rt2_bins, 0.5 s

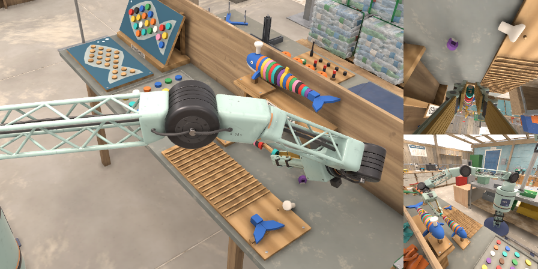R 687 -713 97, 40 72 -57, -87 49 0, 22. Base. Camera -339 -918 1027, 70 33 -63, 43 -90 0

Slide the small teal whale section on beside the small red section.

0 137 145 128 128 128 128 255 128 128 128
